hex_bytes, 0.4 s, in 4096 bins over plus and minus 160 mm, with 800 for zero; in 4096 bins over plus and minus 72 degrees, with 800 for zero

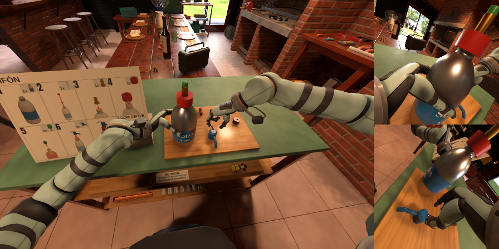R 125 373 316, 0 100 0, -98 0 21, 20, tips 13 17 105, 13 62 106, 5 37 62. L -9 343 300, 95 31 -5, -6 1 -100, 81, tips 12 12 103, 17 -89 104, 3 -88 106. Base. Camera 463, 3 76 65, 100 -4 0

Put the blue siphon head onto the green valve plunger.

8008008008008008003308016CA7F784392D7F87E49D2A148008008008008008001AF800800800800800800800800800800800800
